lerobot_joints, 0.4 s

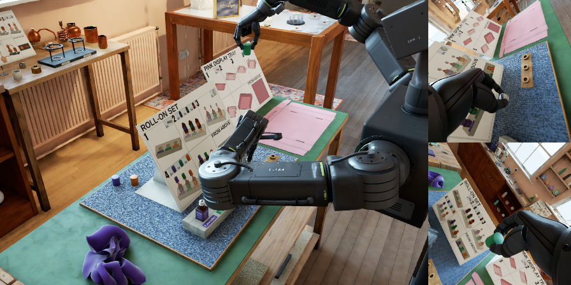R joints 126 34 -99 74 108 -73 12, 595 -141 1303, 0 0 -100, 87 50 0, 18, tips 13 24 105, 20 55 105, 5 54 105, -9 36 47, -18 35 42. L joints 77 29 -87 106 57 -58 35, 498 -28 978, 1 0 -100, -66 75 -1, 3, tips 13 -29 104, 14 -51 105, 6 -38 53, -9 -36 47, -18 -35 42. Torso joints 761. Base. Camera -43 885 1678, 51 -68 -52, -80 -60 0
{"right_j1.pos": 126.0, "right_j2.pos": 34.1, "right_j3.pos": -99.3, "right_j4.pos": 73.7, "right_j5.pos": 108.2, "right_j6.pos": -72.6, "right_j7.pos": 11.6, "right_grip.pos": 23, "right_thumb_x.pos": 12.9, "right_thumb_y.pos": 23.6, "right_thumb_z.pos": 104.6, "right_index_x.pos": 20.2, "right_index_y.pos": 54.8, "right_index_z.pos": 105.0, "right_middle_x.pos": 5.5, "right_middle_y.pos": 54.1, "right_middle_z.pos": 104.8, "right_ring_x.pos": -8.9, "right_ring_y.pos": 35.9, "right_ring_z.pos": 46.8, "right_little_x.pos": -18.4, "right_little_y.pos": 35.3, "right_little_z.pos": 42.4, "left_j1.pos": 77.1, "left_j2.pos": 28.6, "left_j3.pos": -86.8, "left_j4.pos": 106.5, "left_j5.pos": 57.4, "left_j6.pos": -58.4, "left_j7.pos": 34.8, "left_grip.pos": 3, "left_thumb_x.pos": 12.5, "left_thumb_y.pos": -29.2, "left_thumb_z.pos": 104.1, "left_index_x.pos": 13.7, "left_index_y.pos": -51.1, "left_index_z.pos": 105.2, "left_middle_x.pos": 5.8, "left_middle_y.pos": -38.0, "left_middle_z.pos": 52.6, "left_ring_x.pos": -8.8, "left_ring_y.pos": -35.7, "left_ring_z.pos": 46.8, "left_little_x.pos": -18.3, "left_little_y.pos": -34.9, "left_little_z.pos": 42.4, "t1.pos": 761.0, "forward.pos": 0.0, "left.pos": 0.0, "turn_left.pos": 0.0}

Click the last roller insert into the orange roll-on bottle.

{"right_j1.pos": 126.0, "right_j2.pos": 34.0, "right_j3.pos": -99.2, "right_j4.pos": 73.3, "right_j5.pos": 108.3, "right_j6.pos": -72.9, "right_j7.pos": 11.4, "right_grip.pos": 4, "right_thumb_x.pos": 14.2, "right_thumb_y.pos": 37.4, "right_thumb_z.pos": 100.7, "right_index_x.pos": 18.7, "right_index_y.pos": 46.7, "right_index_z.pos": 103.1, "right_middle_x.pos": 5.2, "right_middle_y.pos": 48.9, "right_middle_z.pos": 103.1, "right_ring_x.pos": -8.7, "right_ring_y.pos": 35.8, "right_ring_z.pos": 47.0, "right_little_x.pos": -18.0, "right_little_y.pos": 35.3, "right_little_z.pos": 42.2, "left_j1.pos": 79.1, "left_j2.pos": 47.8, "left_j3.pos": -85.9, "left_j4.pos": 114.2, "left_j5.pos": 68.3, "left_j6.pos": -54.6, "left_j7.pos": 22.5, "left_grip.pos": 0, "left_thumb_x.pos": 15.1, "left_thumb_y.pos": -49.9, "left_thumb_z.pos": 95.3, "left_index_x.pos": 16.9, "left_index_y.pos": -30.3, "left_index_z.pos": 96.2, "left_middle_x.pos": 5.8, "left_middle_y.pos": -38.0, "left_middle_z.pos": 52.5, "left_ring_x.pos": -9.0, "left_ring_y.pos": -35.9, "left_ring_z.pos": 46.6, "left_little_x.pos": -17.7, "left_little_y.pos": -34.1, "left_little_z.pos": 43.0, "t1.pos": 759.4, "forward.pos": 0.0, "left.pos": 0.1, "turn_left.pos": 0.0}
